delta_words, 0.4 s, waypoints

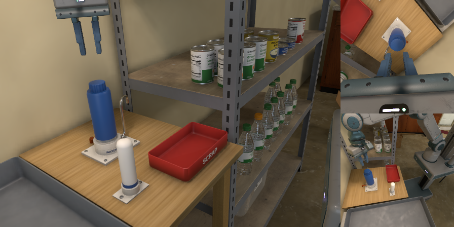R -194 137 659, 0 100 0, -99 0 -16, 25. Base. Camera 418, -2 43 90, 100 6 0

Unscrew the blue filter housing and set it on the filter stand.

R right 1 down 57 tipaway 0 open 61 B500500500
